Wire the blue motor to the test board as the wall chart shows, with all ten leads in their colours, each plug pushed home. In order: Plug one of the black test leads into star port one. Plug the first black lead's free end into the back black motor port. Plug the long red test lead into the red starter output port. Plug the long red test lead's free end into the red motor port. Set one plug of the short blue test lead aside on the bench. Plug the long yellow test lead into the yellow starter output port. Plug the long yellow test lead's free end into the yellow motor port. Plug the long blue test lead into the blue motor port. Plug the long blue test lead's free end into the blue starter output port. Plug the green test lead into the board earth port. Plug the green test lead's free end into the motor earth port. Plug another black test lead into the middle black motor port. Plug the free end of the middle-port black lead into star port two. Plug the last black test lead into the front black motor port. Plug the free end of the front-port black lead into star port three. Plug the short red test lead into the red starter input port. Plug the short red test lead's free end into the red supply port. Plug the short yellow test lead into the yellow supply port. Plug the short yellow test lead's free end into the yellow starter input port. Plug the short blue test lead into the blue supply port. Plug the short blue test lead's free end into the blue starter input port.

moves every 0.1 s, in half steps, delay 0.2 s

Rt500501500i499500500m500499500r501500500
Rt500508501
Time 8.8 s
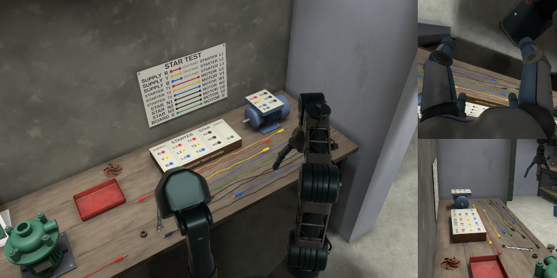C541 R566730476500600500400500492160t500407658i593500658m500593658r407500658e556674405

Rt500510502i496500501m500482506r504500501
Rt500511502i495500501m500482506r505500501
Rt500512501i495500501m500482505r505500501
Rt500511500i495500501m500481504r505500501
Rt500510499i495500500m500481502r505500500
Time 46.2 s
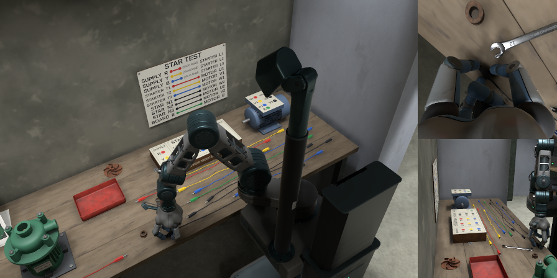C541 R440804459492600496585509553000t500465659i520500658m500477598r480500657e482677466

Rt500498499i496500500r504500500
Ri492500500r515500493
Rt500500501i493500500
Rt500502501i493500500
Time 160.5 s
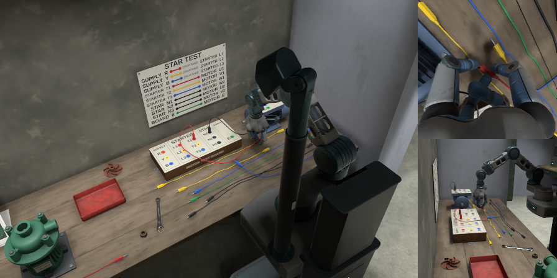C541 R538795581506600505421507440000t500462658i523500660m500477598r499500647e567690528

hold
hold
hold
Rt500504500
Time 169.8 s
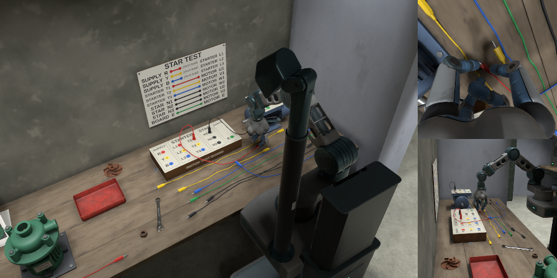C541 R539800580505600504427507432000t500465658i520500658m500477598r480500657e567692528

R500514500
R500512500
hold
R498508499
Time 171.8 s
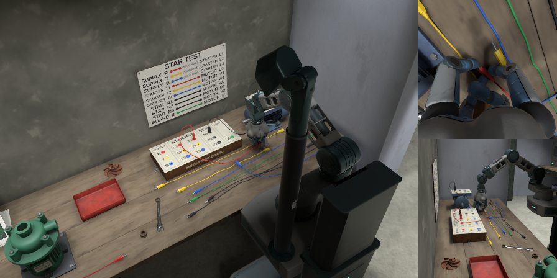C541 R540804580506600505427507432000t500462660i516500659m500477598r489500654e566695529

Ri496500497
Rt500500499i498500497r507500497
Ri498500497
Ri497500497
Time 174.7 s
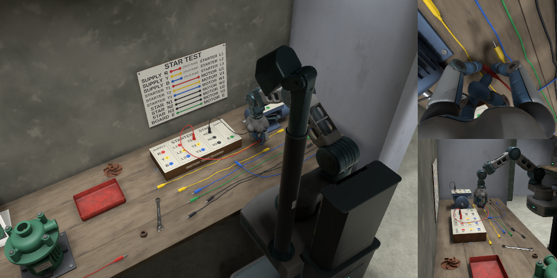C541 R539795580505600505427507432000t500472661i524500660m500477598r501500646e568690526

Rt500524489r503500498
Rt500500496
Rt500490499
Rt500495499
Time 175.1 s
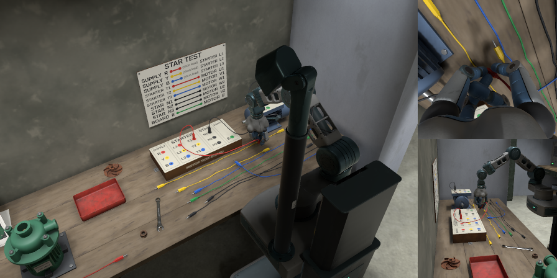C541 R539795580505600505427507432000t500489659i525500660m500477598r502500645e568690526

Rt500499500
hold
Rt500502500
hold
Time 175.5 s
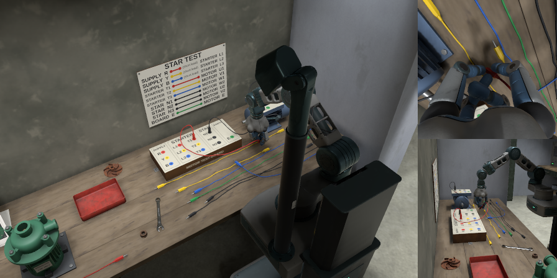C541 R539795580505600505427507432000t500483657i525500660m500477598r502500645e568690526

Rr510500491
Rr513500488
Rr512500489
Rr510500491
Ri486500495r508500494
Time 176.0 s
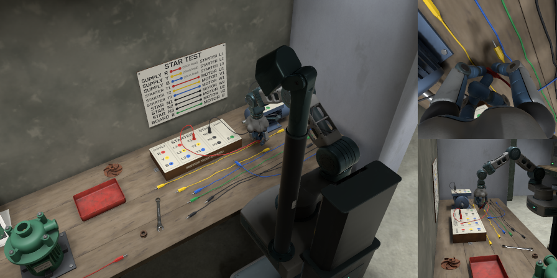C541 R539795580505600505427507432000t500484657i526500660m500477598r504500643e568690526

Rr507500495
hold
hold
hold
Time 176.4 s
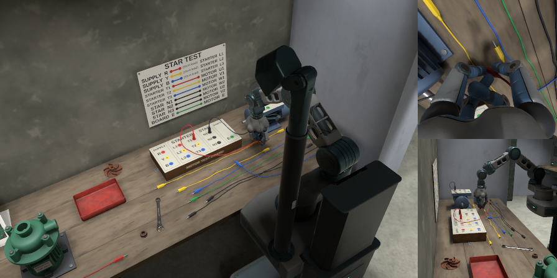C541 R539795580505600505427507432000t500484657i526500661m500477598r505500643e568690526

hold
R500488500502508501500
R501472498503516505500
R504450501506526508500
R509434502506532508500
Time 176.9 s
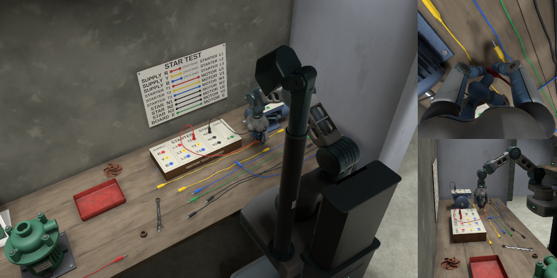C541 R539794580505600505425507435000t500484657i526500661m500477598r505500643e568690526

R513424506505536509500e533470467
R515420507507536511500e533470467
R518416507507536511500e534470463
R518416507505536512500
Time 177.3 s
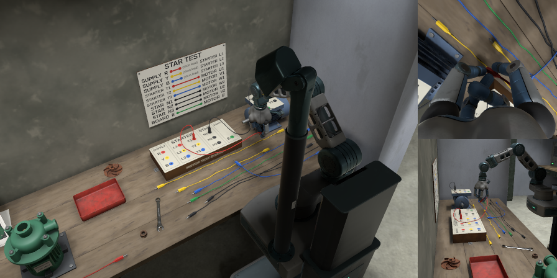C541 R541779581500599510411504455000t500484657i526500661m500477598r505500643e574684520

R518418507504536511500
R518420510504536511500
R514424517504536511500
R515428523504536514500
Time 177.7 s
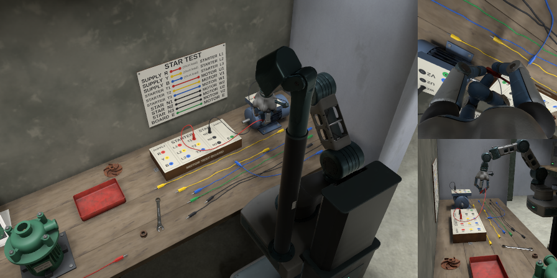C541 R545761583495599515402498480000t500484657i526500661m500477598r505500643e580677513

R513438532503534515500
R512444541503534515500
R509452552501534514500
R507460560501536514500
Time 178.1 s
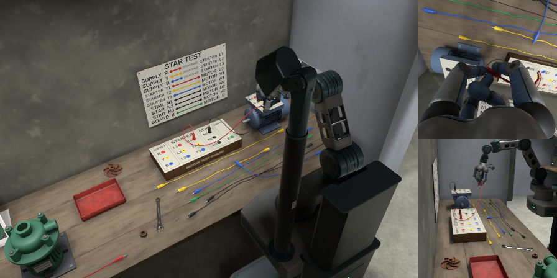C541 R548747588489597520401488506000t500484657i526500661m500477598r505500643e585674510

R506468570503536515500e500524547
R504472576503534515500e498526553
R504476579502534517500
R502476582502534517500
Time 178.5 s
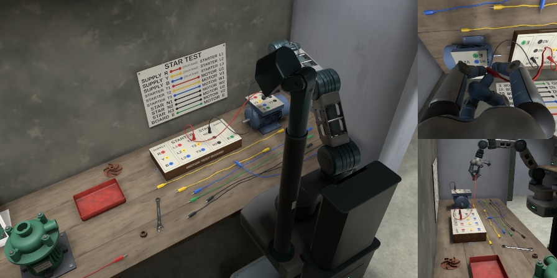C541 R549738602485596525408477532000t500484657i526500661m500477598r505500643e585676518

R505478582502534517500
R505476582500534518500
R503476583500534518500
R503478581500532518500
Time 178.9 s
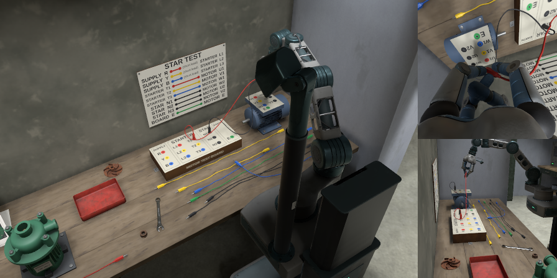C541 R550733620481594529422467553000t500484657i526500661m500477598r505500643e584680531

R504486558500526516500
R505492538501520511500
R507494529501516508500
R504494529501514508500
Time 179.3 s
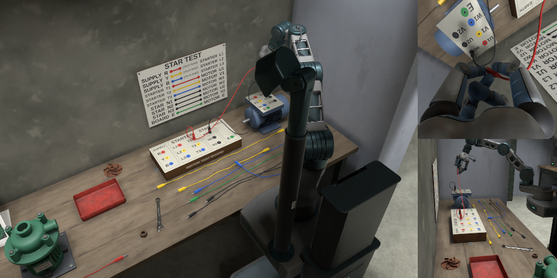C541 R550729634476591533439459568000t500484657i526500661m500477598r505500642e580684546

R501500527499516510500e473514532
R502506525498524514500e484512526
R502514523497530519500e503494500
R508524509496530520500e513470469
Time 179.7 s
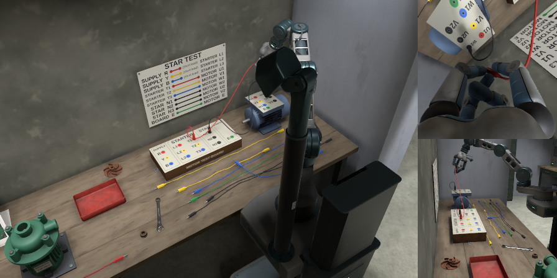C541 R550729640474589536451455575000t500484657i526500661m500477598r505500642e576686552

R509532495497528519500e512458455
R505546478497528519500e509452445
R504562464497530519500e509454442
R509568455496532520500
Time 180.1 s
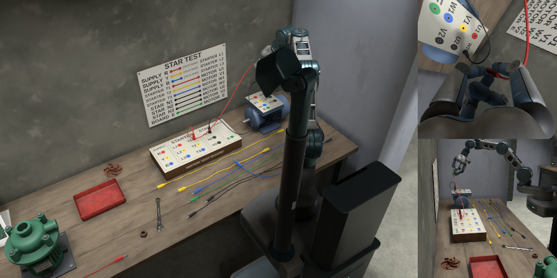C541 R550735641469586540475452584000t500484657i526500661m500477598r505500642e577682548

R507566454495532522500
R504560467492530522500
R503552481492530522500
R502540494496524517500
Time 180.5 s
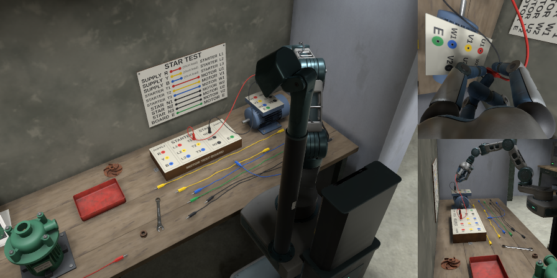C541 R551749633465583544503454589000t500484657i526500661m500477598r505500642e579675537

R503524497497516513500
R501510498
hold
hold
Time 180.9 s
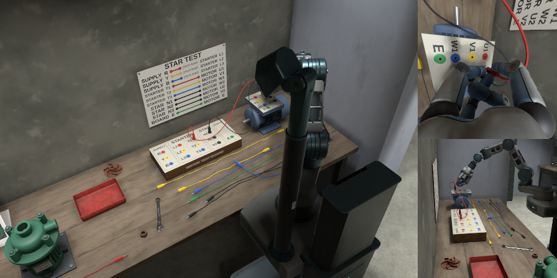C541 R552756631463580547521458588000t500484657i526500661m500477598r505500642e580674536

hold
R500500500
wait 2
R490504502496500502500
R479510506492500504500
R468518510488500505500
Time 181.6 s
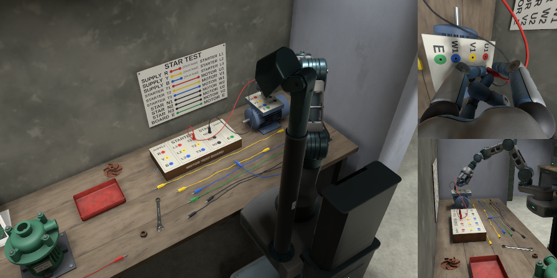C541 R551756631462580547521458588000t500484657i526500661m500477598r505500642e580674536

R465522510486500507500
R477520509
R494518508497500500500
R501512506
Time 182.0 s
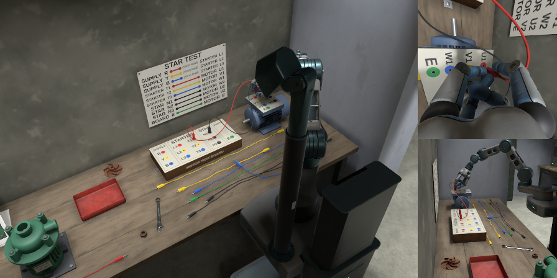C541 R545760633459582540523467592000t500484657i526500661m500477598r505500642e578678542

R499510504
R499506504
R500506503
R502508501
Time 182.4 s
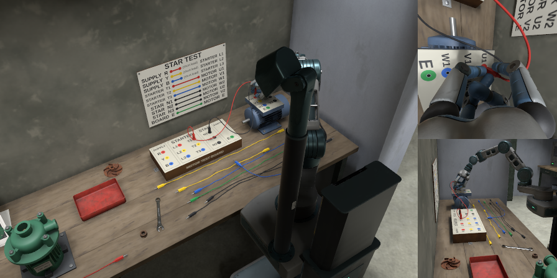C541 R545763634459583539523468592000t500484657i526500661m500477598r505500642e578680545

R500508500
R500506500
hold
R500504500
